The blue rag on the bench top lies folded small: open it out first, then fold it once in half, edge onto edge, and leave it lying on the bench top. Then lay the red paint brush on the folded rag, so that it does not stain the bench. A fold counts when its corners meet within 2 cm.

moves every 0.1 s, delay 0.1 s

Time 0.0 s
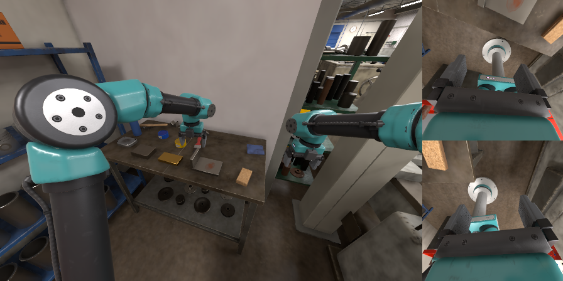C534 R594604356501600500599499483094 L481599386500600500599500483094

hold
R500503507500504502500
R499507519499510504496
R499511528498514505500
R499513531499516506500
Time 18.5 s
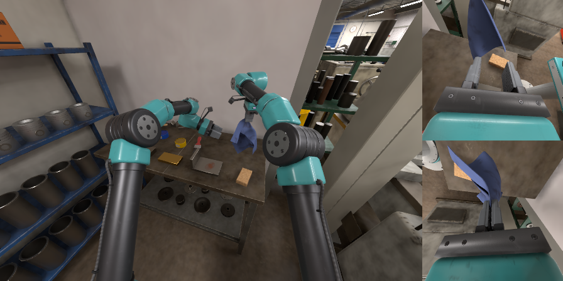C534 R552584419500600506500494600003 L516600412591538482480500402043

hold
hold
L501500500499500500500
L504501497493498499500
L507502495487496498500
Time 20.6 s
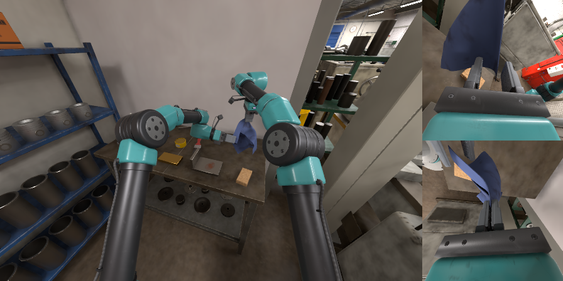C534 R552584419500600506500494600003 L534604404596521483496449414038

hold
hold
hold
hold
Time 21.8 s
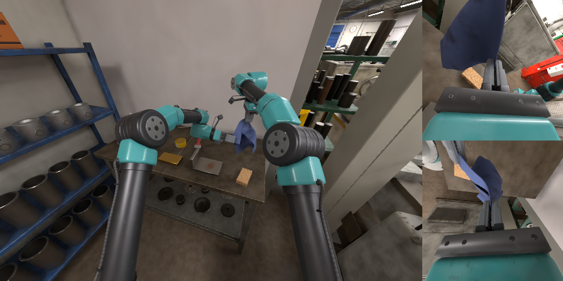C534 R552584419500600506500494600003 L534604404596521483496449414002

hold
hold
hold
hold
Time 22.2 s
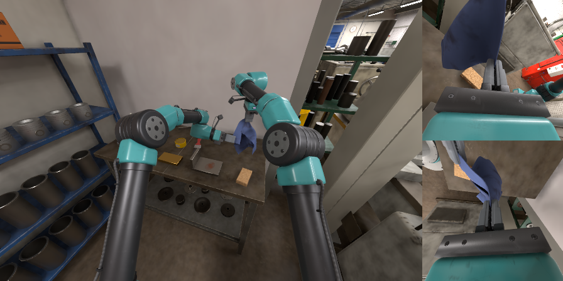C534 R552584419500600506500494600003 L534604404596521483496449414002

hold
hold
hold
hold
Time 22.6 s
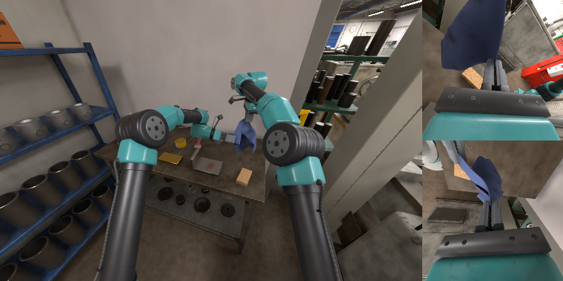C534 R552584419500600506500494600003 L534604404596521483496449414002

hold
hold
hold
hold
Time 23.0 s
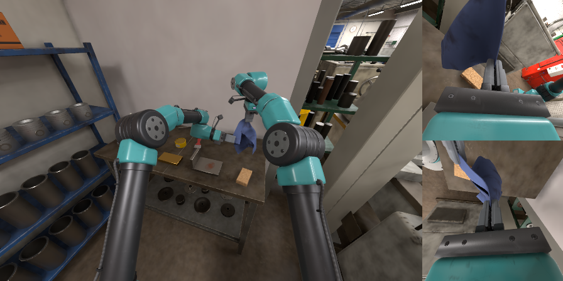C534 R552584419500600506500494600003 L534604404596521483496449414002

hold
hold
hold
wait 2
L499500500500500501500
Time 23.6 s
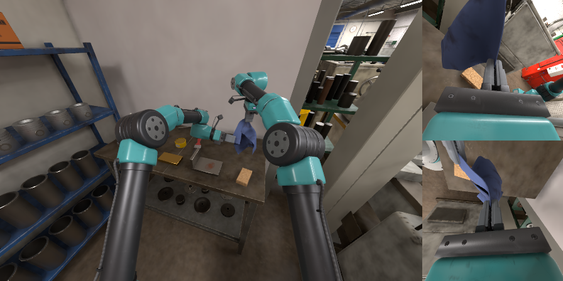C534 R552584419500600506500494600003 L534604404596521483496449414002

R500500500500500501500 L498499500501500502500
R500500500500500503500 L497498500502501504500
R499500499500500505500 L495497500502502506500
R499501499500500507500 L494496501503502508500
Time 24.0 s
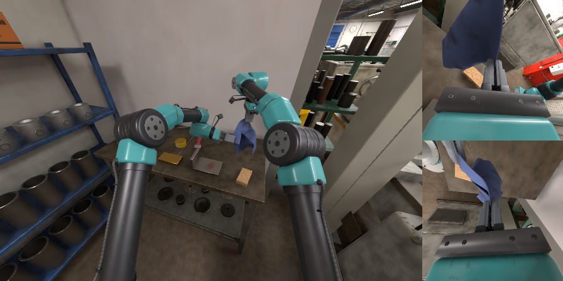C534 R552584419497600506500494600003 L533604404595525482497451413002

R498501499500499508500 L492496501504502509500
R498501499500499509500 L491494502505503511500
R497501498500500511500 L489493502506503514500
R498502497499500512500 L488492502507504515500
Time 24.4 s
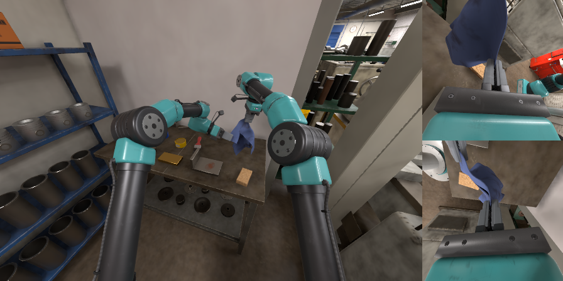C534 R551584418484599506500494600003 L529601405589541481500456410002

R496502497499500513500 L487491503507504516500
R495502498499500514500 L487491503507504517500
R496502497500500514500 L488490503507505517500
R496502497500500514500 L488490504507505517500
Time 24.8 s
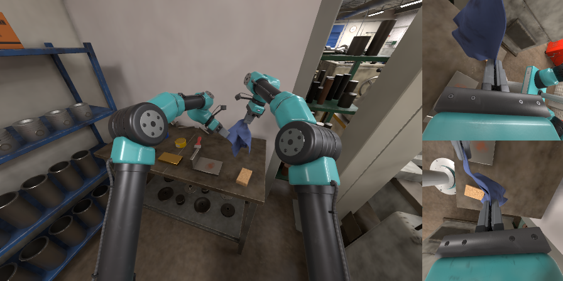C534 R549586417465594505501495600003 L523598406575563481504467406002

R495501497499499514500 L489490503507504517500
R494503497499499514500 L489490503508504517500
R494503497499500514500 L489489504508505517500
R494501496499500514500 L490489505507505517500
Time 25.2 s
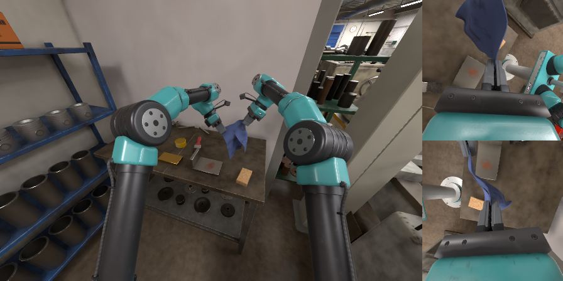C534 R547587416446584504502496600003 L518593408556582485504479402002

R494502497500500514500 L490489505507504517500
R493502497500500513500 L490489504507504516500
R492503496499500513500 L490488504507505516500
R492502496499500514500 L491489505507505517500
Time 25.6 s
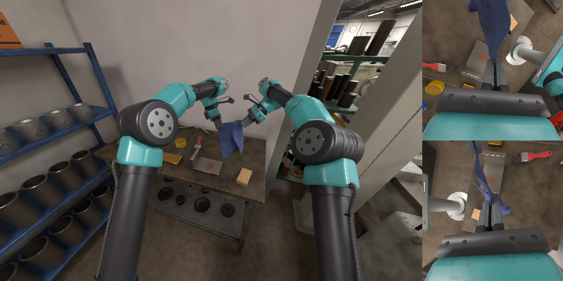C534 R544588414430572504503497600003 L513588410533594491501491400002

R492501496499499514500 L492488505508504517500
R491501497499499514500 L493488505508504517500
R491502496500500514500 L492487505507504517500
R492501497500500513500 L493489505506504516500
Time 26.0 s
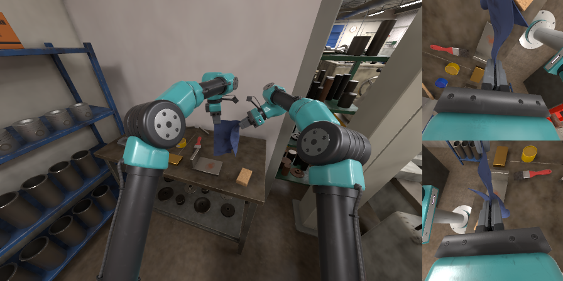C534 R540589413417555503503499600003 L510582412508600501495502400002

R492500497499500511500 L494489505506504514500
R493501498499500509500 L496492504505503511500
R494501498500500508500 L497494503504503509500
R496500498500500505500 L498496502503502506500
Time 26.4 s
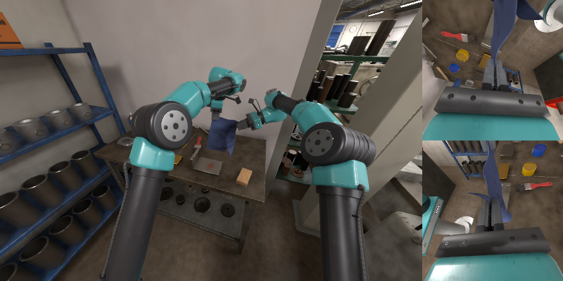C534 R536589411409541503503499600003 L507578414489599510489509401002

R498500499500500503515 L499497501502501504500
L499498501502498505500
R500501500500500500529 L500499501502496508500
R502499499 L500499501502495508500
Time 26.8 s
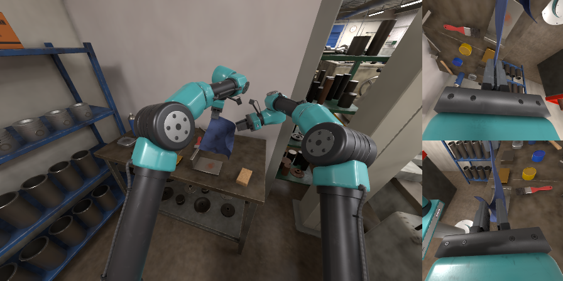C534 R536589411407538503503499600020 L507577415480597513489511401002

R505499500500500500513 L500499501502495508500
R513501500500502500500 L499499501502495508500
R521504500500504500500 L500499501503495509500
R526507499500506500500 L500498501503496509500
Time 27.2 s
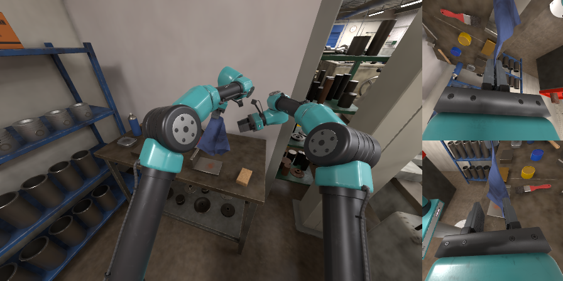C534 R540589411408538505505499600038 L507576415467593514495513401002

R527511497500508500500 L500498501502496508500
R524518492500512500500 L499498501502495508500
R519526487500516500503 L500499501502495507500
R515532483499517500500 L500499501502497505500
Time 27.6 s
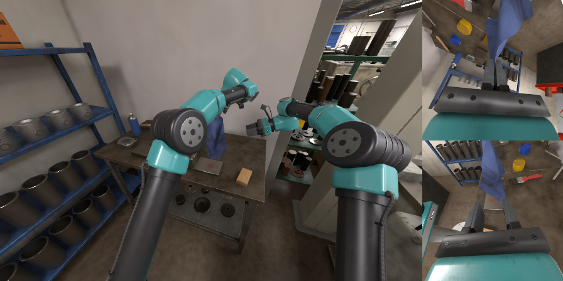C534 R550596408409537519520499598038 L507576416455588515500517401002

R512534480499517500500
R511534480500517500500 L500500500500500500500
R512532480500516500500
R510528484500513499500
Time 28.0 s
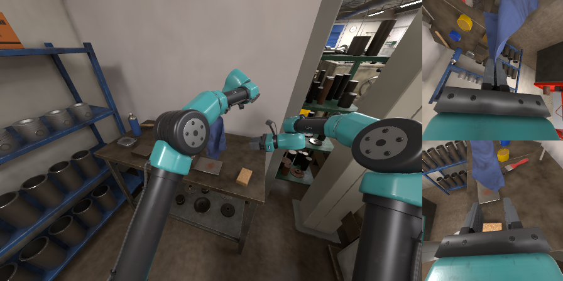C534 R555611400417537542545500589041 L507575416453587515501518402002

R507521488500510499500
R504512493
R502504497500502500500
hold
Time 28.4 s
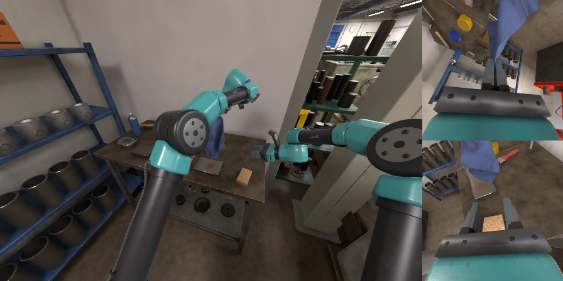C534 R558618395423537552555499583041 L507575416453587515501518402002

hold
hold
hold
R499499501
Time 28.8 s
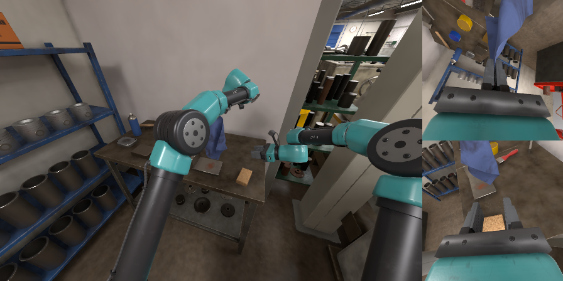C534 R558618395423537552556499583041 L507575416453587515501518402002

hold
hold
hold
hold
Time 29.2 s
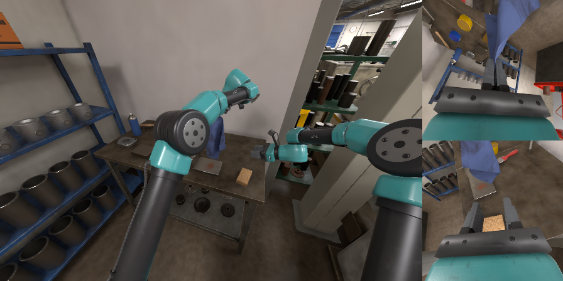C534 R558618395423538552556499583041 L507575416453587515501518402002

hold
hold
hold
hold
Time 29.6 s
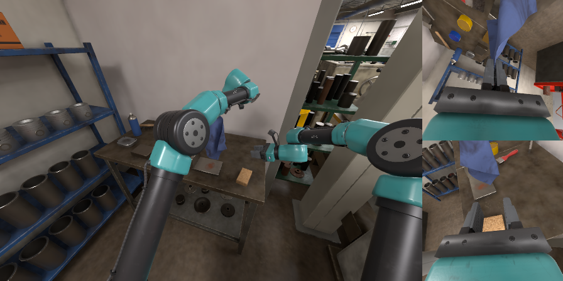C534 R558618395423537552556499583041 L507575416453587515501518402002

hold
hold
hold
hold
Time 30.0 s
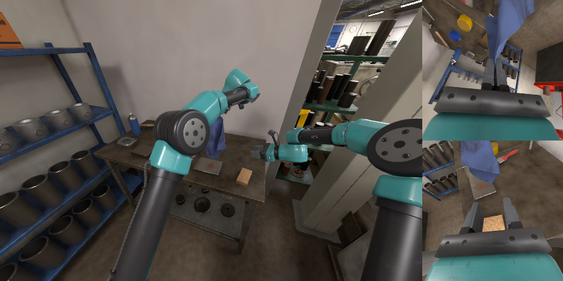C534 R558618395423537552556499583041 L507575416453587515501518402002

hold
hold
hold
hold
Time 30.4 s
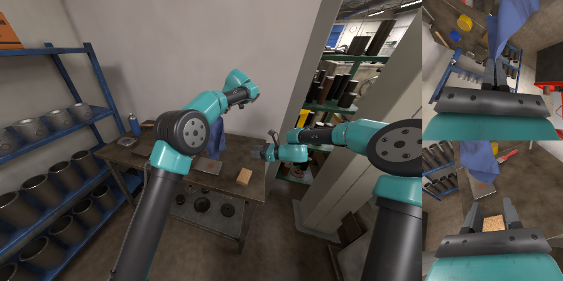C534 R558618395423537552556499583041 L507575416453587515501518402002

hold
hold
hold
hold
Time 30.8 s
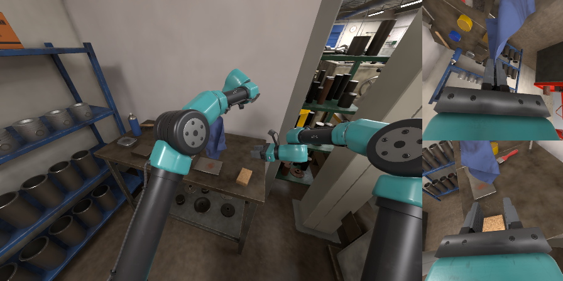C534 R558618395423537552556499583041 L507575416453587515501518402002

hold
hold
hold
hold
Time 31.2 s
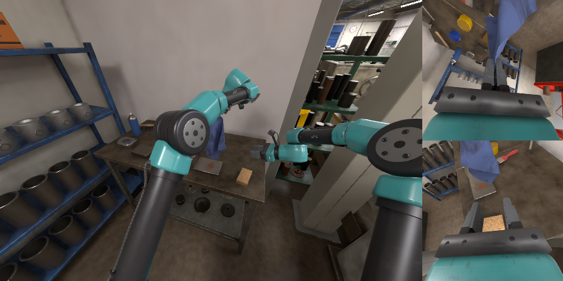C534 R558618395423537552556499583041 L507575416453587515501518402002

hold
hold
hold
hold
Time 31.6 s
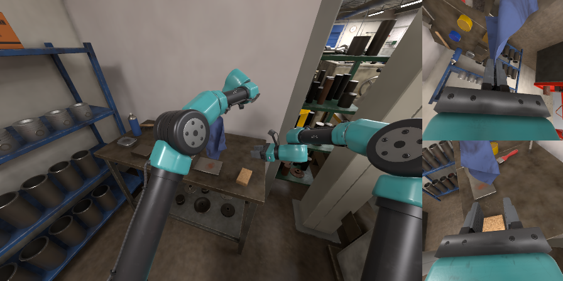C534 R558618395423537552556499583041 L507575416453587515501518402002

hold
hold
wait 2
L500500500500499500500
R499500500 L502501498500493499500
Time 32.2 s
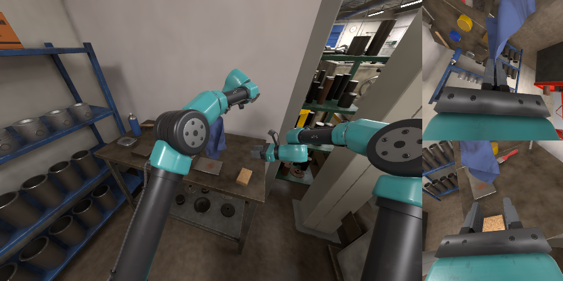C534 R558618395423537552556499583041 L507575416453587515501518402002

R498500499 L504502496501486497500
R497500498500501501500 L506501496501483497500
R497499498 L506501495500483497500
R497500498500501501500 L506502495500482497500
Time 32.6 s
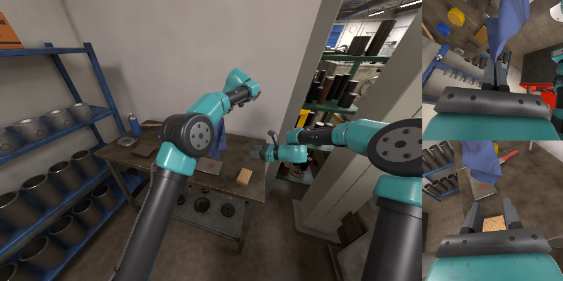C534 R557618395423537553557500582041 L509576414454588506521518404002

R495500497 L505501495501482496500
R495500497500502500500 L506501496501482496500
R495499497501502500500 L506501496501483496500
R495499497501502501500 L507502496502483496500
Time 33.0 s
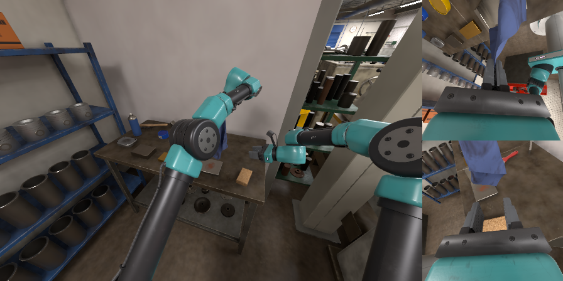C534 R555618394424536554558500581041 L511576412459591495547517414002

R494499496500502501500 L507501496503483496500
R494499495500502501500 L507501496503483495500
R494499495501502501500 L507501497503483495500
R493499496501503501500 L506501497504482496500
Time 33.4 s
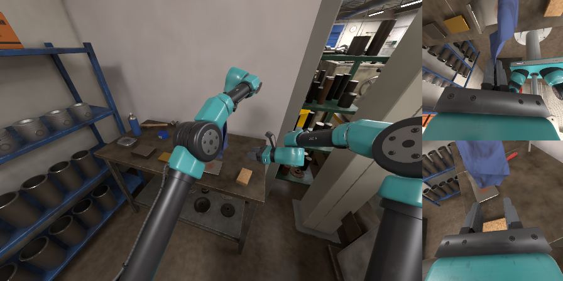C534 R552617392425535557561500579041 L514577410467594490569517429002

R493500496 L506502497503482496500
R493500495500502501500 L506500496503482496500
R494500496500502501500 L506501497502482497500
R494499496501502501500 L506500496502482498500
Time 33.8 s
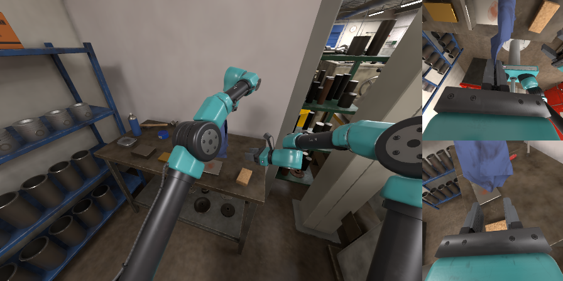C534 R549617390427533560564500577041 L517577409475596486586515452002

R494499496501502501500 L506501497501482498500
R495499497 L506500496501482498500
R496499498500501500500 L506502497501482498500
R496499497500502501500 L506501497501482498500
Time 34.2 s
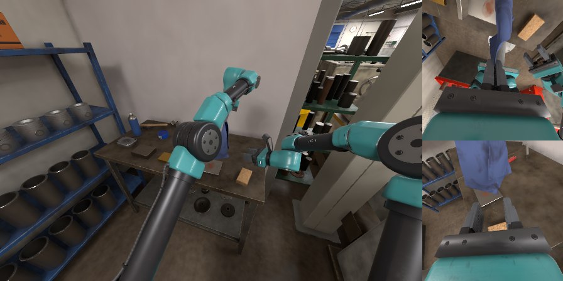C534 R547617389428532562565500576041 L519578407482597482597513477002

R496500497 L506501497500481499500
R497500498500501500500 L506501497500482499500
R497499498500501500500 L506501497500482499500
L506500497501483499500
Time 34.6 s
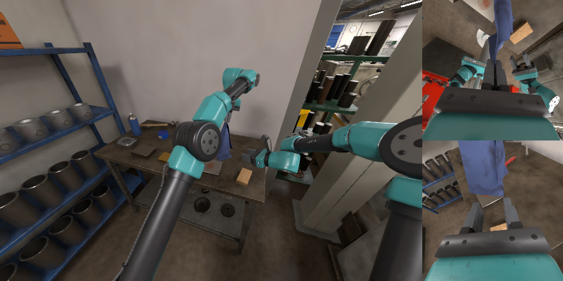C534 R545616388430532564567500574041 L522578406490597479599512505002

R499501499 L505501498501485499500
L503500498501491499500
R499500500
R500500500501501501500
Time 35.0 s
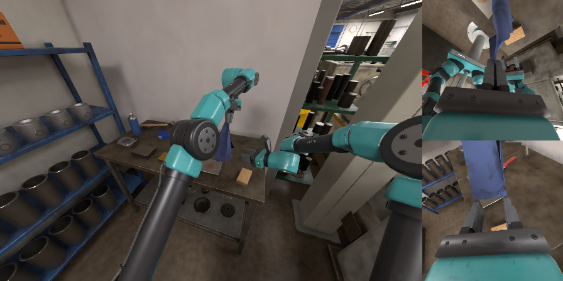C534 R545617387430531564567501574041 L524579405494598479597510523002

R500500500
R500500500500500500500
hold
hold
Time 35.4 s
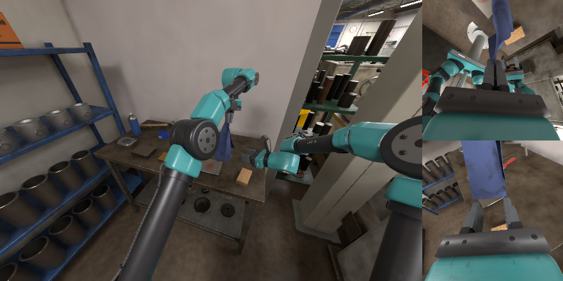C534 R545616387430531564568500574041 L524579405494598479597510523002

hold
hold
hold
R501500499
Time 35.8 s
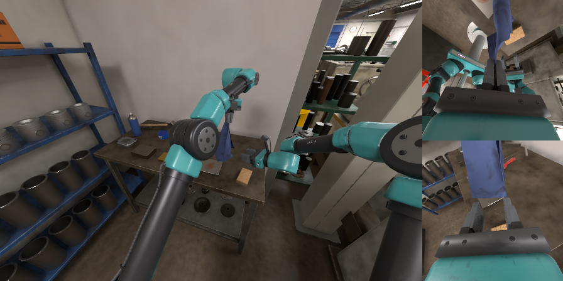C534 R545616387430531564568500574041 L524578405494598479597510523002

hold
hold
hold
hold
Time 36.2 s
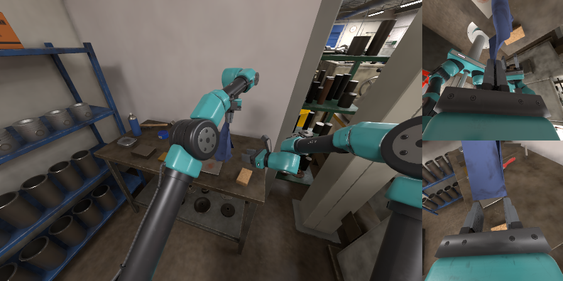C534 R545616387430531564568500574041 L524578405494598479597510523002

hold
hold
hold
hold
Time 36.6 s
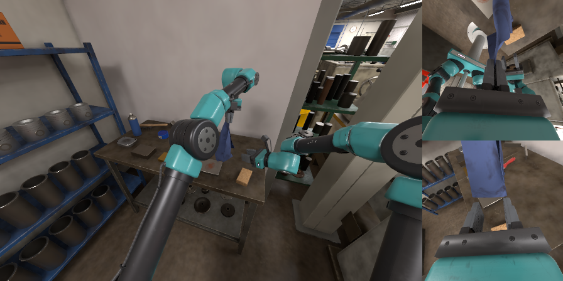C534 R545616387430531564568500574041 L524578405494598479597510523002

hold
hold
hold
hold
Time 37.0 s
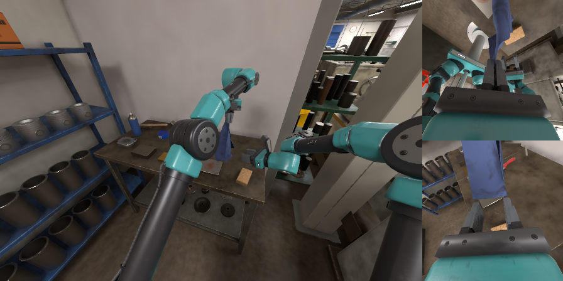C534 R545616387430531564568500574041 L524578405494598479597510523002

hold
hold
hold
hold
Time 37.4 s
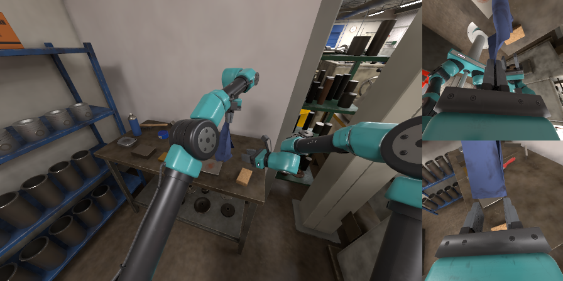C534 R545616387430531564568500574041 L524578405494598479597510523002

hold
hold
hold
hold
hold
